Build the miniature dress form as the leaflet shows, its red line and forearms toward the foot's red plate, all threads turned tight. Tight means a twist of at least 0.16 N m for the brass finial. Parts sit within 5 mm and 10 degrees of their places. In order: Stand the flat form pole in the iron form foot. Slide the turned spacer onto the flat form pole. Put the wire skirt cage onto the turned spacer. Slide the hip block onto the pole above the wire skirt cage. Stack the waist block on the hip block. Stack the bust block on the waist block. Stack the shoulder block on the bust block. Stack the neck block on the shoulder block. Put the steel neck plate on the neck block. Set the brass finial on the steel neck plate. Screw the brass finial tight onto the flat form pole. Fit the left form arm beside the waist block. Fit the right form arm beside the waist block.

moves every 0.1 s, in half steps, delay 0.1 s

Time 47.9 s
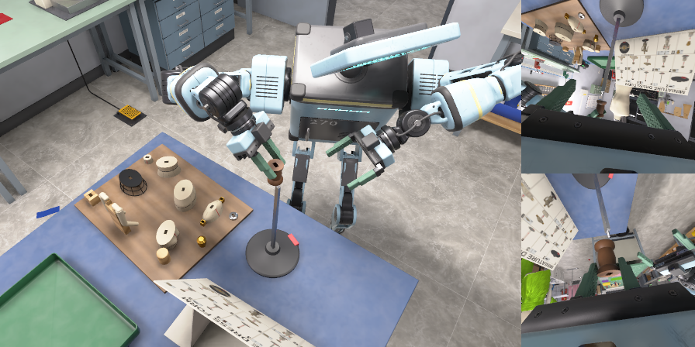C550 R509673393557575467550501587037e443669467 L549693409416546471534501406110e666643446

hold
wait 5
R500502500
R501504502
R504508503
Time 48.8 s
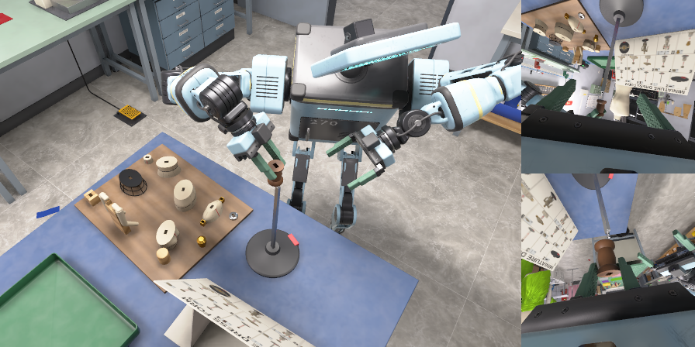C550 R509673393556576467550501587037e443670467 L550693409416546471534501406110e666643446

R505510504
R505510504
R505508504
R505508504
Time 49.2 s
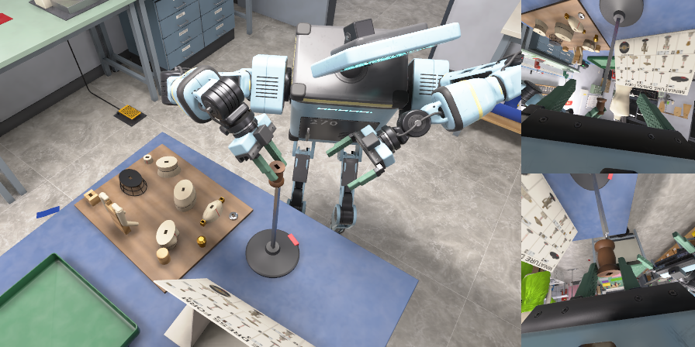C550 R510675393556576467550501587037e443670468 L550693409416546471534501406110e666643446

R505508504
R505508504
R504510503
R500510500
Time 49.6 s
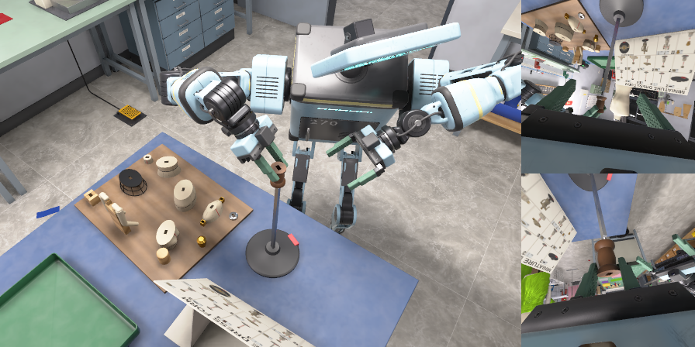C550 R511677394556576467550501587037e442671468 L550693409416546471534501406110e666643446

R500510500
R500512500
R500512500
R500510500
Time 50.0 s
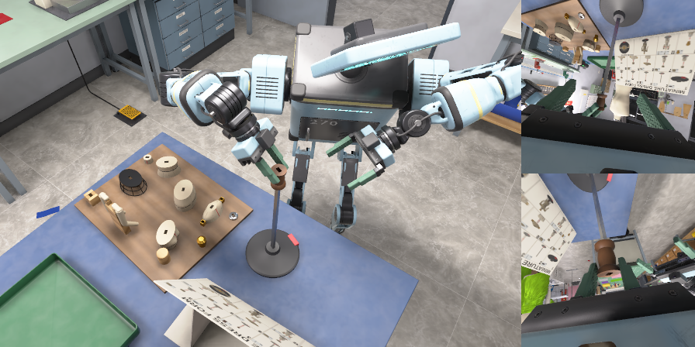C550 R511680394556576467550501587037e441672469 L550693409416546471534501406110e666643446

R500510500
R500512500
R500512500
R500510500
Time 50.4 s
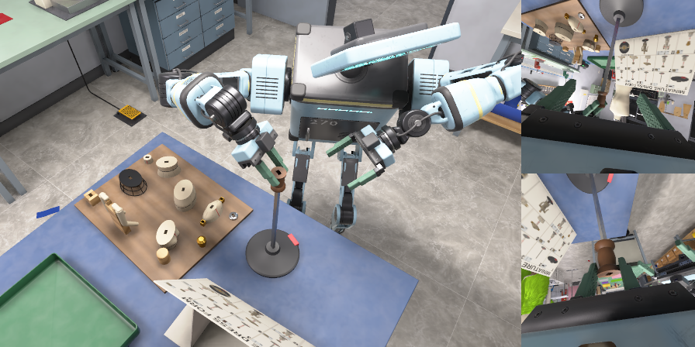C550 R511682394557576467550501587037e441673469 L550693409416546471534501406110e666643446

hold
hold
R500502500
R497514499
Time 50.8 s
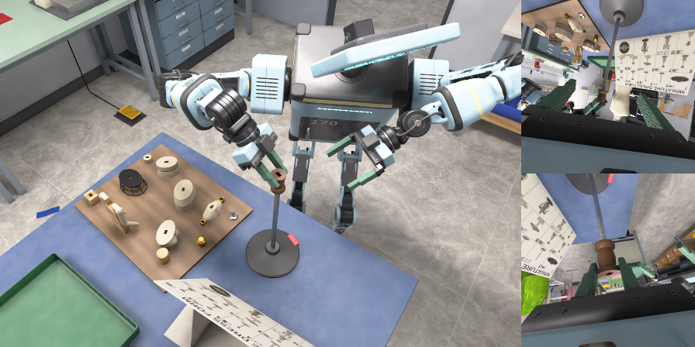C550 R511683394557576467550501587037e440673469 L550693409416546471534501406110e666643446

R497532499
R496550497
R494562497e487530505
R494572497e485536506
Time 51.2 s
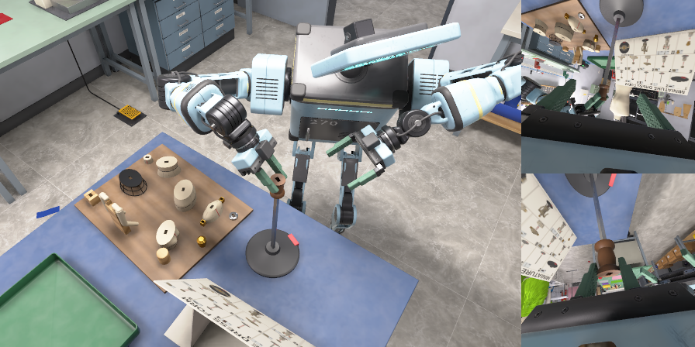C550 R511689394556576467550501587037e439676470 L550693409416546471534501406110e666643446

R494576497e486534507
R495580498e488534506
R496580500
R498578501
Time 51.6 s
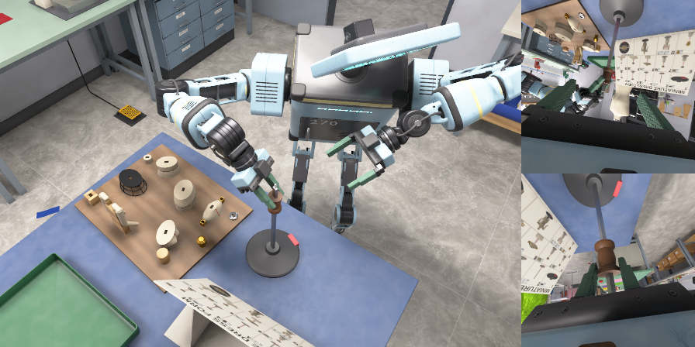C550 R509706393556576467550501587037e436683471 L550693409416546471534501406110e666643446

R500580500
R500580500
R500578500e496516502
R500580500501502502500e497510499
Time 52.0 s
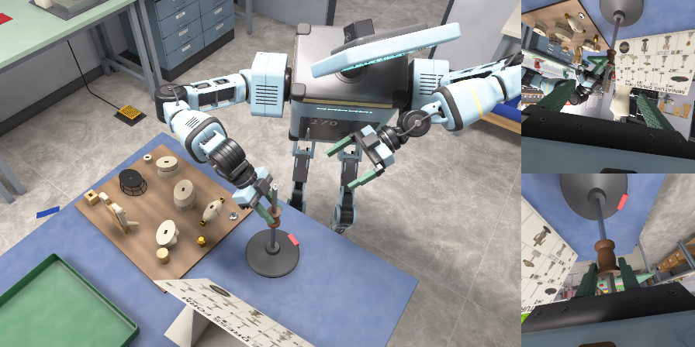C550 R509723393556576467550501587037e434689473 L550693409416546471534501406110e666643447

R498578501e499506498
R499580503500500500500e500506496
R501578502e503504494
R500570500e503508492
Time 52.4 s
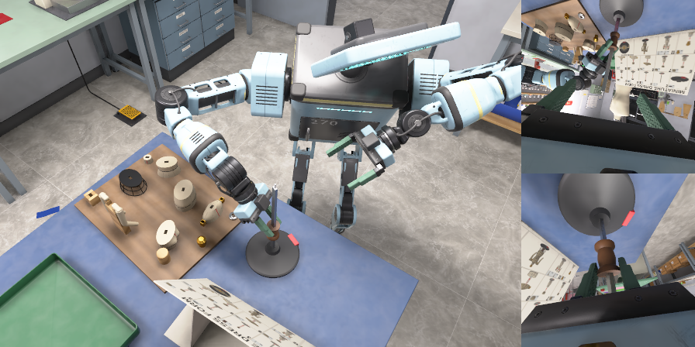C550 R509740393556576467550501587037e434691473 L550693409416546471534501406110e666643446

R500558500e504506491
R498542501e504502491
R500524500500500500515e505496493
R500512500
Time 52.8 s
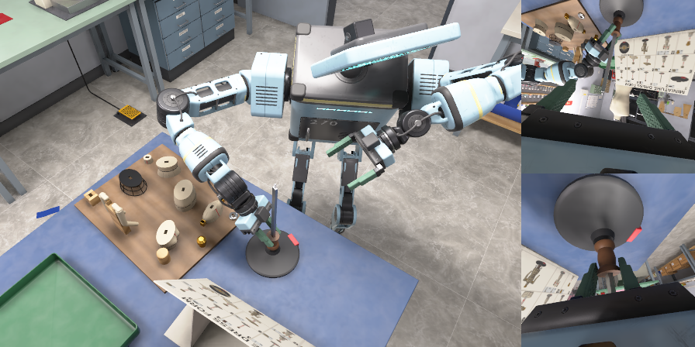C550 R509753393556576467550501587037e435692471 L550693409416546471534501406110e666643447

hold
hold
hold
hold
R486486507
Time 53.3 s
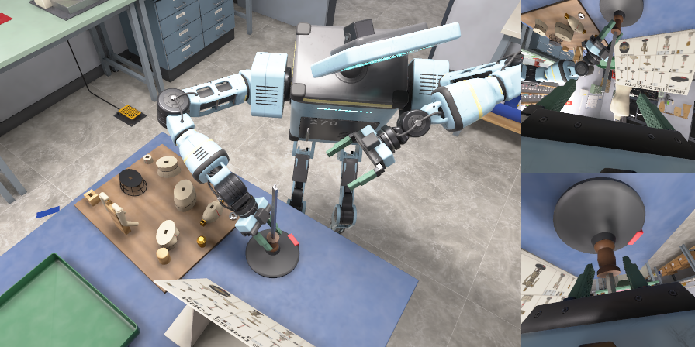C550 R509755393556576467550501587052e435692470 L550693409416546471534501406110e666643446

R472472516
R458458524
R446452530500500500535
R430460538500502500500
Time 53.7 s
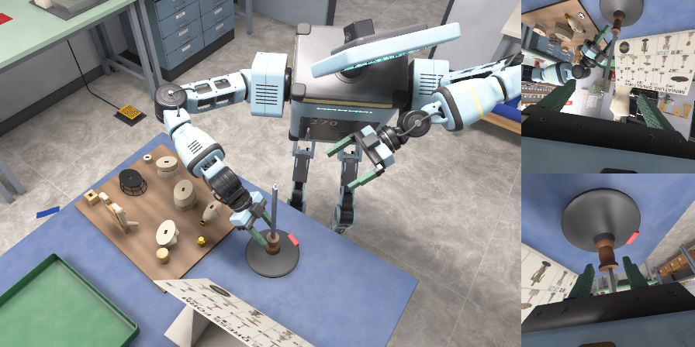C550 R504749396556576467550501587052e432691476 L550693409416546471534501406110e666643446

R416476546
R403490552502504499500
R397498558502506499500
R392502560501506502500
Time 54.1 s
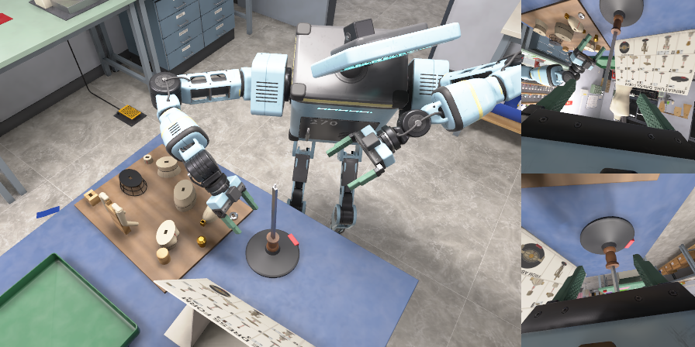C550 R489744404555576466551501586087e425693494 L550693409416546471534501406110e666643446

R392502560501506502500
R391502559500506500500
R393502560500504500500
R392502560500504500500
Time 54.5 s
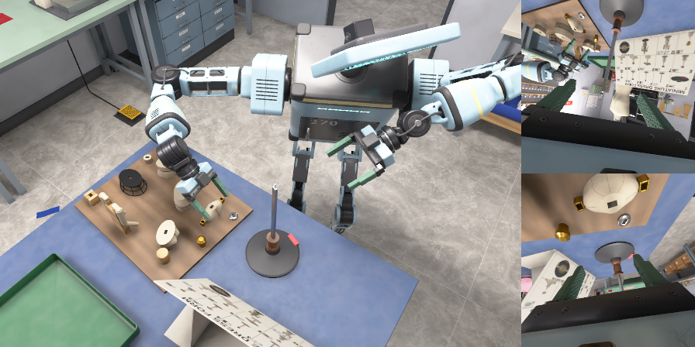C550 R464744419553576463556501583087e423700515 L550693409416546471534501406110e666643446

R391500559500506500500e507522562
R393500558503506501500e509514552
R391502559503506501500e509512538
R391500559500506500500e508514534
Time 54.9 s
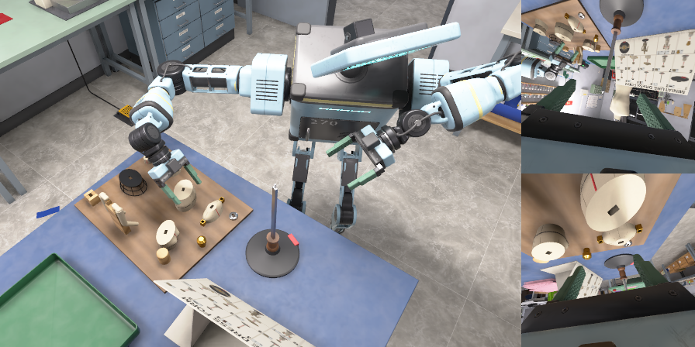C550 R440744432552576461559501581087e425705529 L550693409416546471534501406110e666643447

R393500558500506500500e508508528
R393500558501506502500
R391500559501506502500
R391500559501506502500
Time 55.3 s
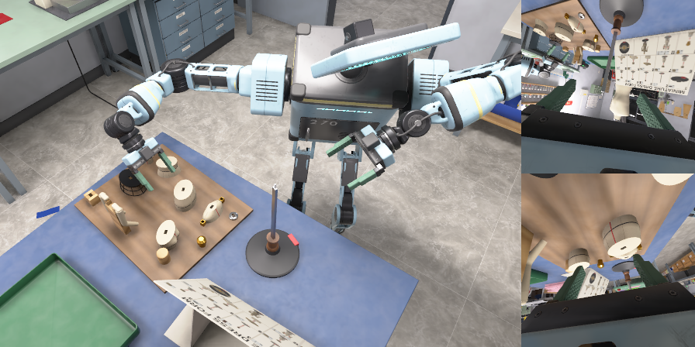C550 R417744445550576459563501578087e426708535 L550693409416546471534501406110e666643447

R393502555500506500500
R400502551500506500500
R411500546501506502500
R432500533
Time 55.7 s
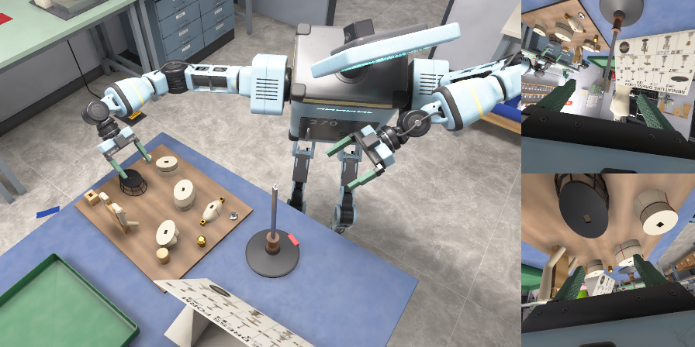C550 R395745458549576457566501575087e426707532 L550693409416546471534501406110e666643447

R455500521501502502500
R476498510
hold
R499500498
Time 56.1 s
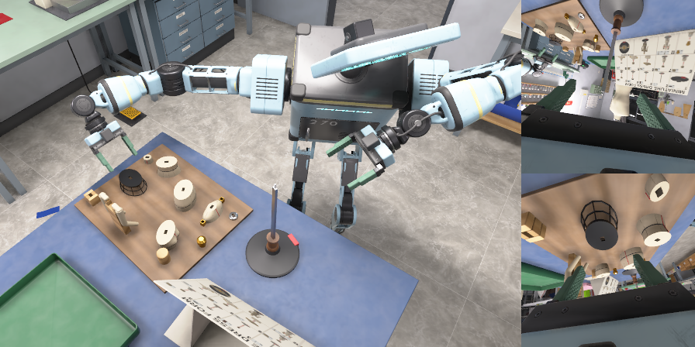C550 R384745464547576456567501574087e424705527 L550693409416546471534501406110e666643447

hold
R499504498
R502524495
R506544490
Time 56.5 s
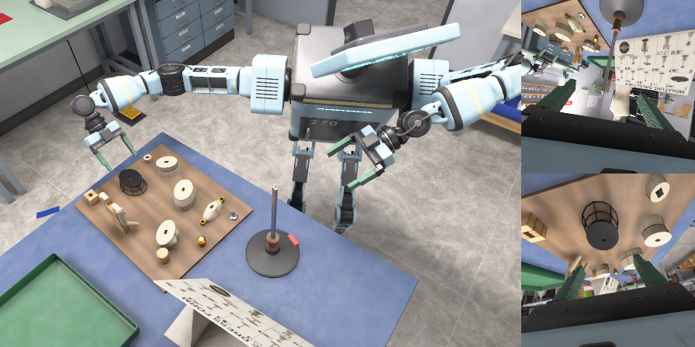C550 R384745464547577456567501574087e424705527 L550693409416546471534501406110e666643447

R510558488
R511560487e500498500
R511554490
R507544492
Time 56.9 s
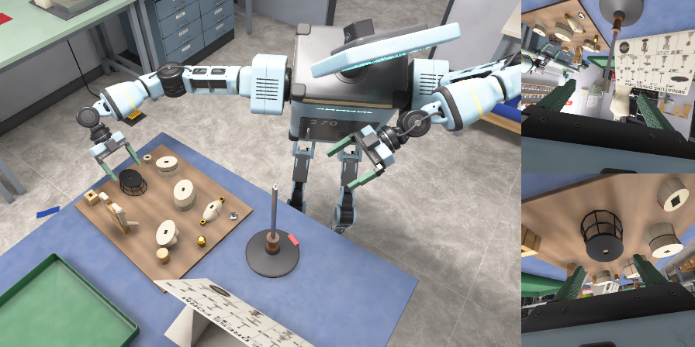C550 R386756461547577456567501574087e424706526 L549693409416546471534501406110e666643447

R504524495
R502508499
hold
R500500500500500500493
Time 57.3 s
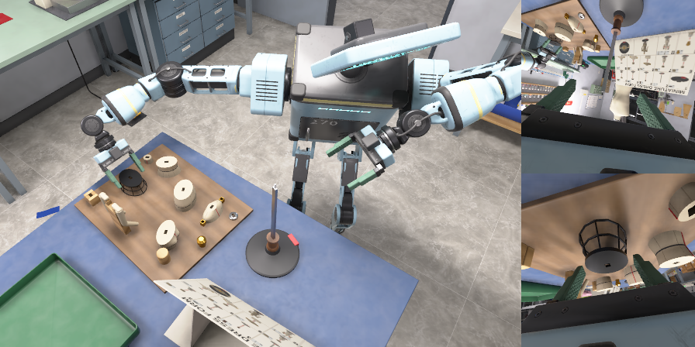C550 R387762460547577457567501574087e424706526 L549693409416546471534501406110e666643446

hold
R500500500500500500493
hold
R500498500500500500493
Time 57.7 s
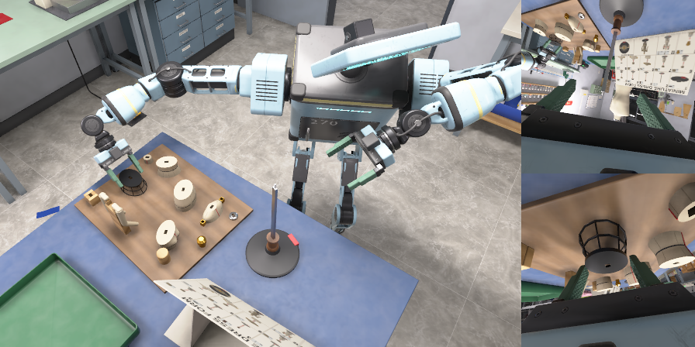C550 R387762460547577457567501574075e424706526 L550693409416546471534501406110e666643446

hold
R500500500500500500493
hold
R500500500500500500493
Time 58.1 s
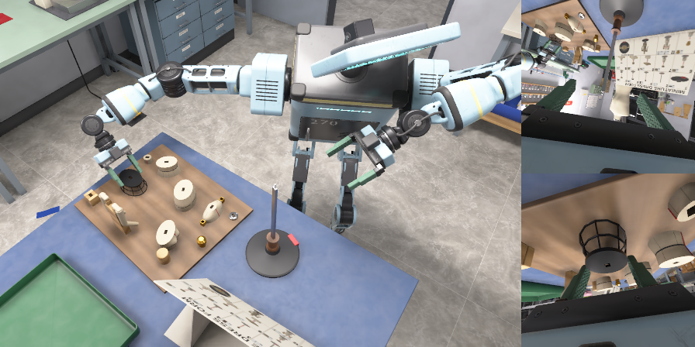C550 R387762461547577456567501574068e424706526 L550693409416546471534501406110e666643446

R500500500500500500504
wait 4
R500480500
R502456499
R509428495
R520410490
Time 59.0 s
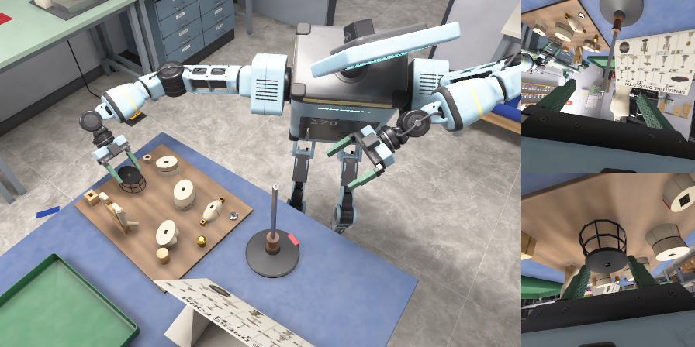C550 R388756460547577456567501574068e425706527 L549693409416546471534501406110e666643446

R546408476500502500500
R572418461502506499500e507504530
R586426453500506500500e507502526
R593434450499506498500e504500516
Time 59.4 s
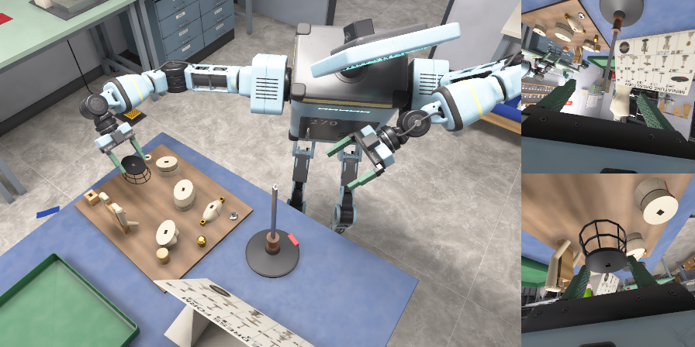C550 R399737454545577455570501572068e426707533 L550693409416546471534501406110e666643446

R596436446499506498500
R597440448501506497500
R596438446499506498500
R596438446500506500500
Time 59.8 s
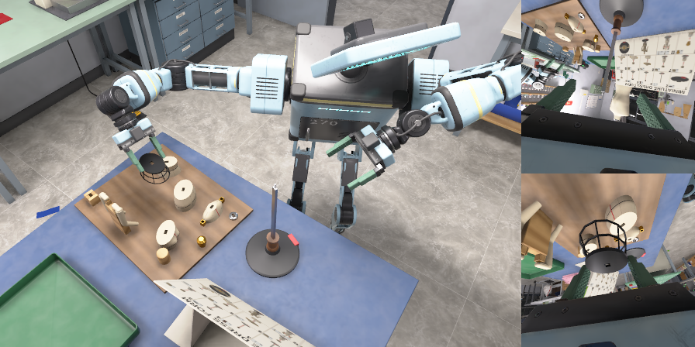C550 R419723443543577453573501568068e426707534 L550693409416546471534501406110e666643447

R596436446500506500500
R594438447499506498500
R595438449499506498500
R597436448499506498500
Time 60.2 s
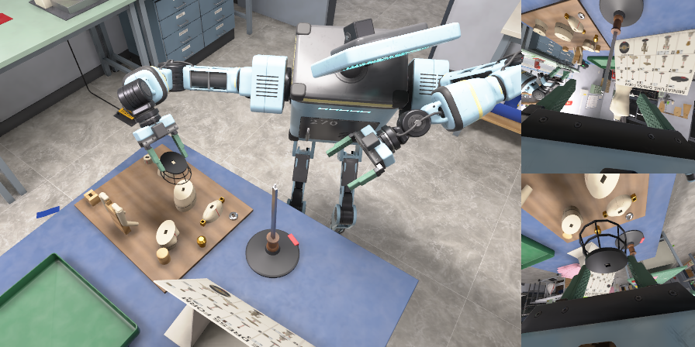C550 R440709431541576451576501565068e424703527 L550693409416546470534501406110e666643447

R596436446500506500500
R594438447500506500500
R594438447499508498500
R594438447499508498500e509450421
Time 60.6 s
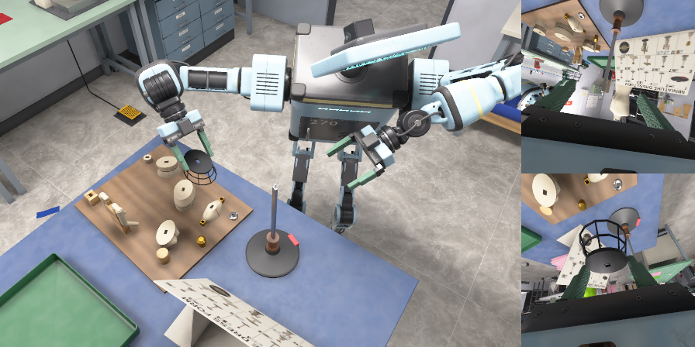C550 R460696420539576449579500561068e423694513 L550693409416546470534501406110e666643447

R595436449498506501500e517448415
R595438449500506500500e524444416
R594436447499508498500e532440418
R594438447499508498500
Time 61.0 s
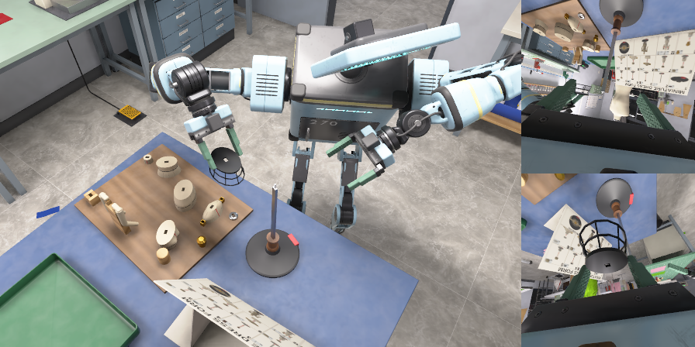C550 R481682408537576447582500557068e427682496 L550693409416546470534501406110e666643447

R594436447498506501500
R593440450498506501500
R586456453499506498500
R572480461499506498500e544468450
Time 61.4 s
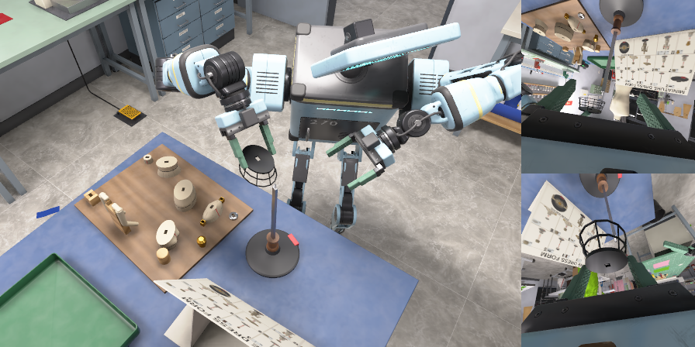C550 R498670398535576445585500553068e438667479 L549693409416546470534501406110e666643447

R542518476e518498470
R518554491e494520492
R501568497e480530506
R498562501e481528507
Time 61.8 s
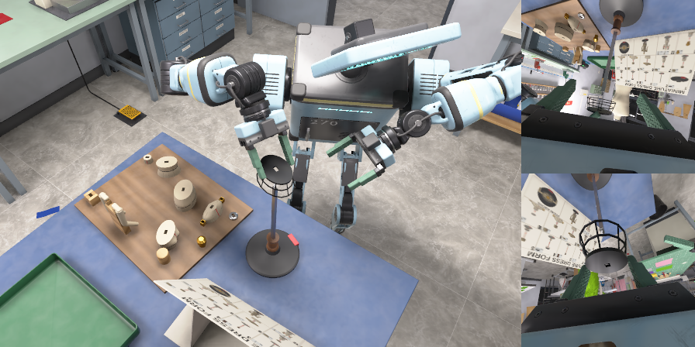C550 R509675393534576444586500551068e442665472 L550693409416546471534501406110e666643446

R498548501e487522505
R501532502
R500516500
hold
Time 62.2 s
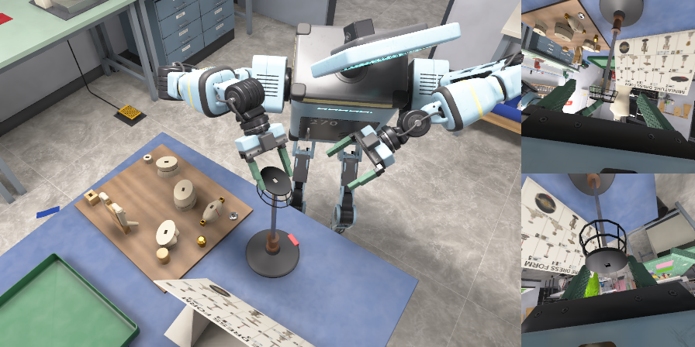C550 R509684393534576444586499551068e440670473 L550693409416546471534501406110e666643447

hold
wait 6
R501502502
R501506502
R501510502
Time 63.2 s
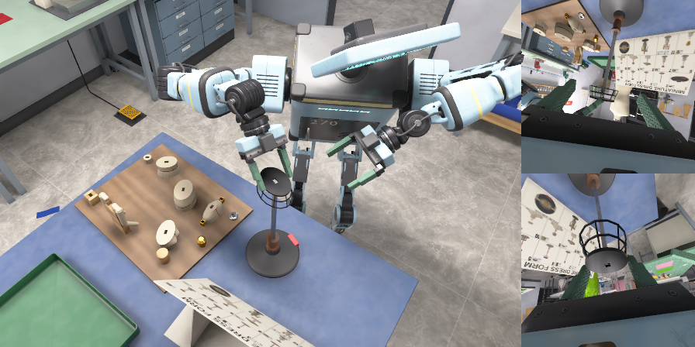C550 R509684393534576444586499551068e439670473 L550693409416546471534501406110e666643447

R500510500
R500510500
R500512500
R500512500
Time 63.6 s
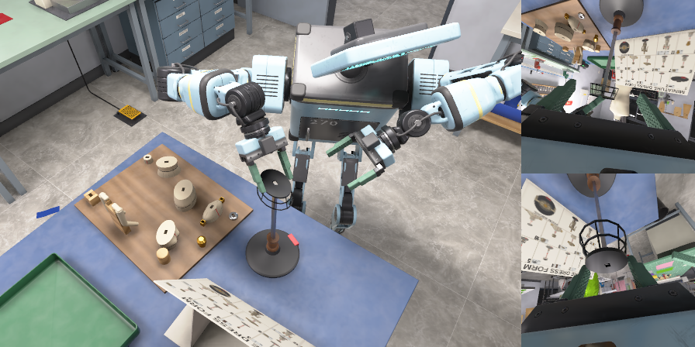C550 R509686393534576444586499551068e439671473 L550693409416546471534501406110e666643447

R498510501
R498510501
R500510500
R500510500
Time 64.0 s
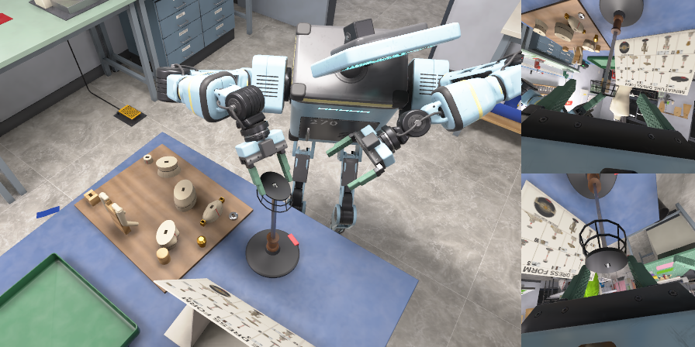C550 R509689393534576444586499551068e438672474 L550693409416546471534501406110e666643447

R500510500
R500510500
R500510500
R500508500
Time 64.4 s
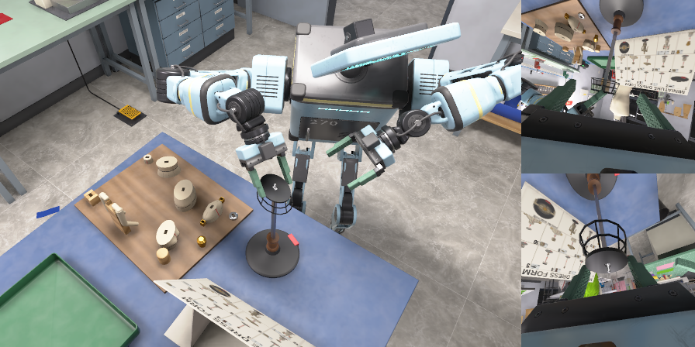C550 R509691393534576444586499551068e438673474 L550693409416546471534501406110e666643447

hold
hold
hold
R500516500
R500534500
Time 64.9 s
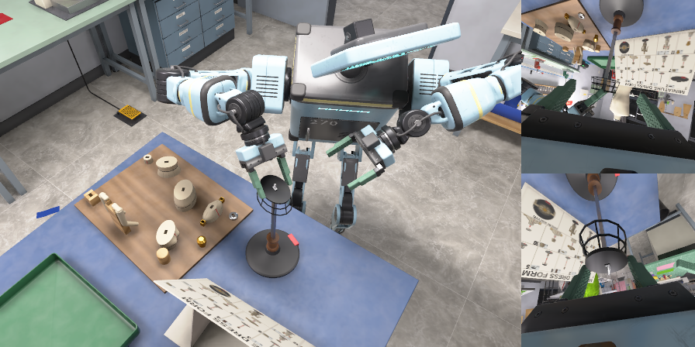C550 R509692393534576444586499551068e438673474 L550693409416546471534501406110e666643447

R500554500e489528501
R500568500
R498578501
R498580501
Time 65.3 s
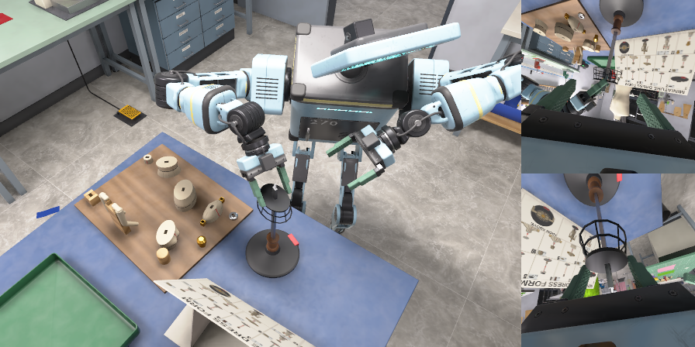C550 R509703393534576444586499551068e436678474 L550693409416546471534501406110e666643447

R501582502
R501584502e491534500
R500584500e494538497
R499582498
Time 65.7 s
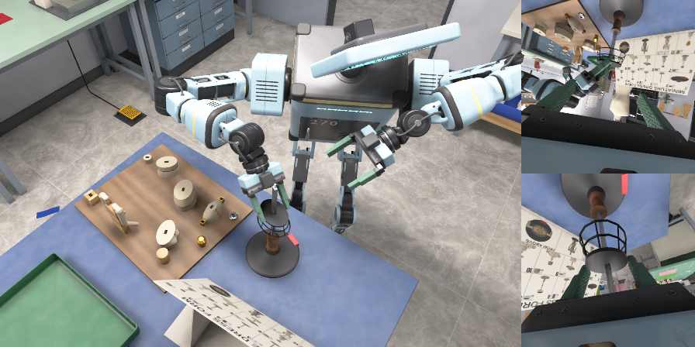C550 R509720393534576444586499552068e434684475 L550693409416546471534501406110e666643447

R500582500
R501580502
R498576501e502514495
R498564501e503502494
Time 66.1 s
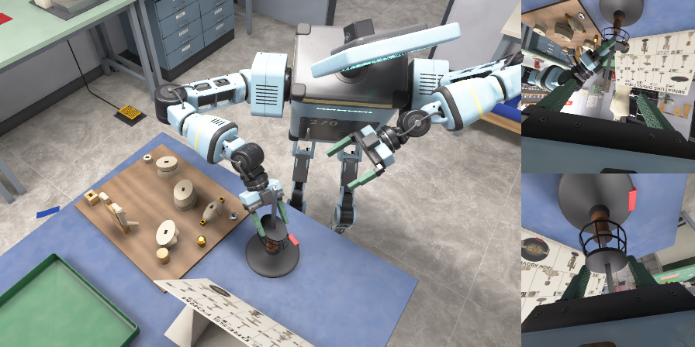C550 R509738393534576445586499552068e433690474 L550693409416546471534501406110e666643447

R500546500e504498491
R500530500500500500515e503498494
R500512500
hold
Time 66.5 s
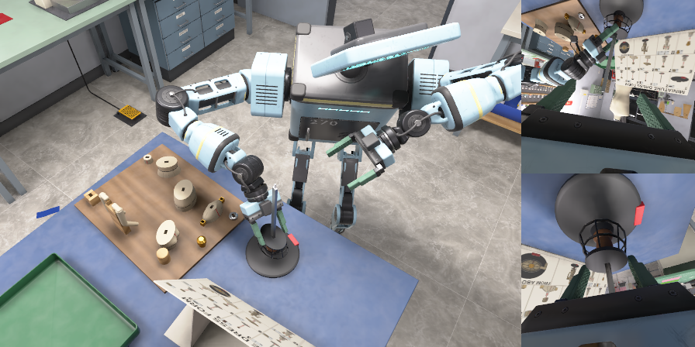C550 R509749393534576445585499552076e434691472 L550693409416546471534501406110e666643447

hold
R500500500
hold
hold
R493486513
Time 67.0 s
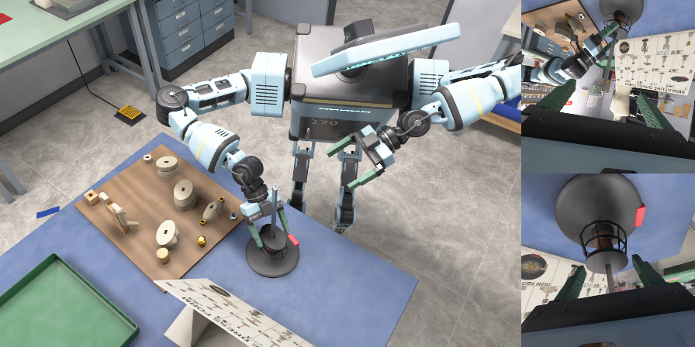C550 R509749393534576445585499552083e434691472 L550693409416546471534501406110e666643447

R482472527
R474458541
R465454550501496502513
R455466548501480502500
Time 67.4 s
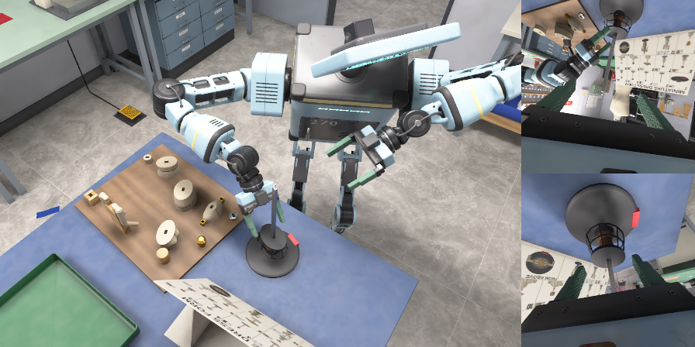C550 R505743399535576444585499552083e431689479 L550693409416546471534501406110e666643447

R449486544500464500500
R446498539502456499500
R446502535502452499500
R449504531500452500500
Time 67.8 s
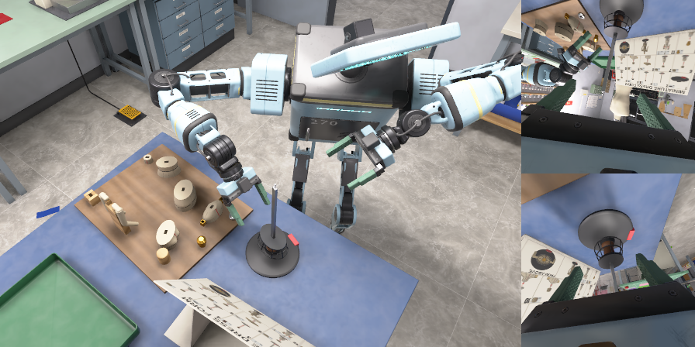C550 R494740409547576455570500572096e425692495 L549693409416546471534501406110e666643447

R446506535500450500500
R439508538499442498500
R430508543499436498500
R421508548498432501500
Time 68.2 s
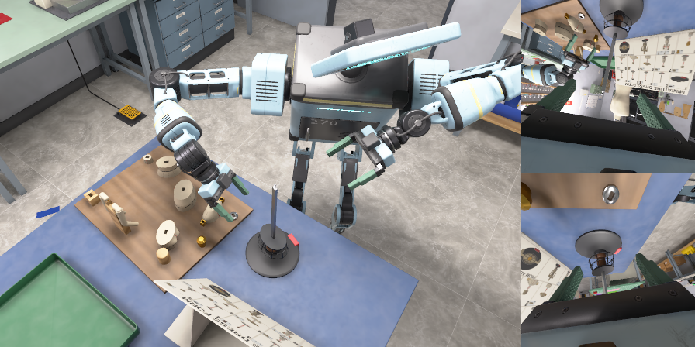C550 R481741416560576476537501593096e424695502 L550693409416546471534501406110e666643447

R412510552498428501500
R408510552500424500500e504502473
R404512554500422500500e506502463 Le500502500
R401512553501422502500
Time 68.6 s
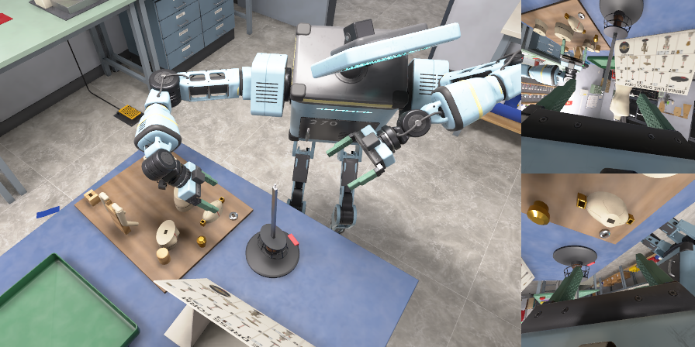C550 R462744427564576508484502599096e424696500 L550693409416546470534501406110e666643447

R402512550501424502500
R408512548501428502500e508486464
R413510545502436504500e511480469
R432506533500450504500e510484479
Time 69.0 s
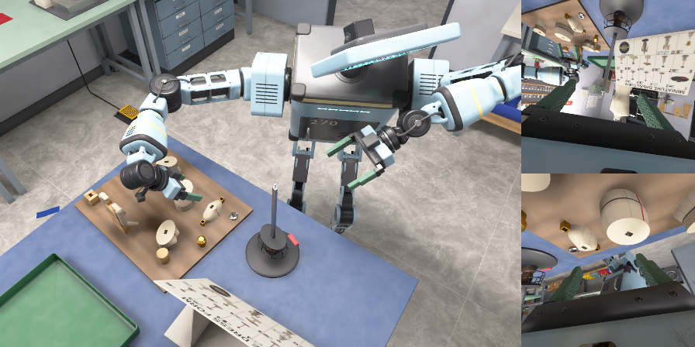C550 R442746439550577539436502577096e426694492 L549693409416546471534501406110e666643446

R451506523500464504500
R472504512502480504500
R490500503501492502500
R497502499
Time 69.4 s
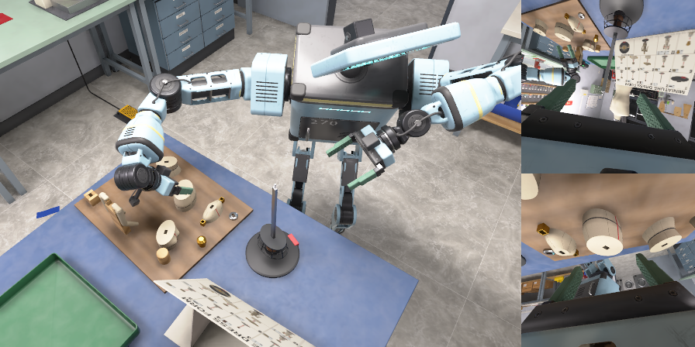C550 R433747443539578550421501561096e427692490 L550693410416546471534501406110e666643446

hold
R500502500
R502518504
R505540509
R506556512500498500500
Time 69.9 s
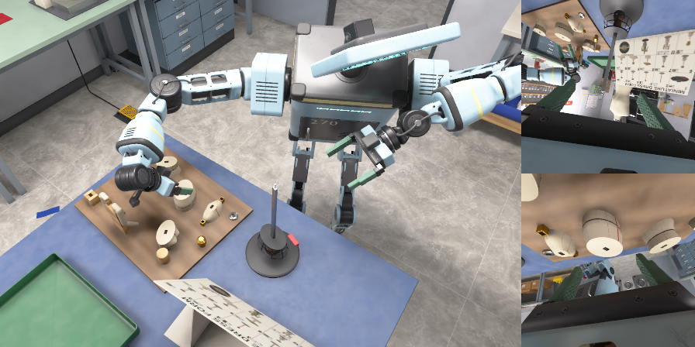C550 R433749443538578550420501561096e427693489 L550693409416546471534501406110e666643446

R509560513e497506499
R508554512
R507546510
R504530507
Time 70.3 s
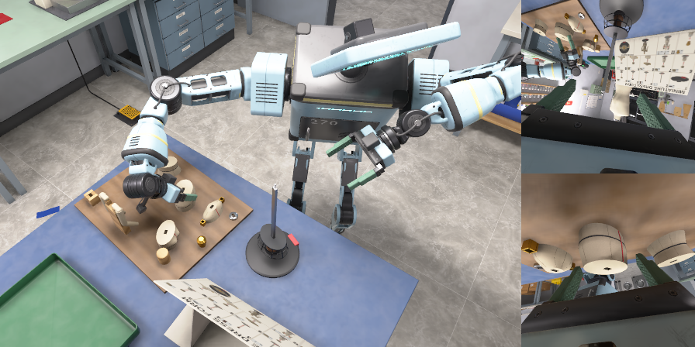C550 R435761446538578550420501560096e426694490 L549693409416546471534501406110e666643446

hold
R500500500
R500498500500500500460
R500500500500500500460
